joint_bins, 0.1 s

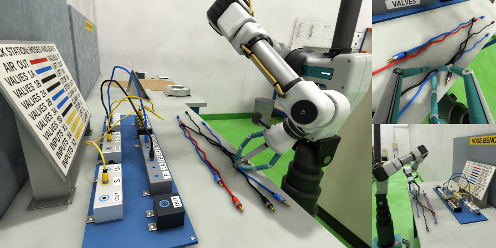R joints 121 -16 -116 104 -74 92 84, 339 37 22, 26 -57 -78, -91 -42 0, 23, tips 0 -18 199, 16 9 199, -15 10 199. Torso joints 275. Base. Camera 682 523 354, -29 -89 -35, -96 29 6

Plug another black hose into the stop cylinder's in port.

130 137 133 136 128 124 128 35 128 128 128 128 128 128 128 128 128 128 128 128 128
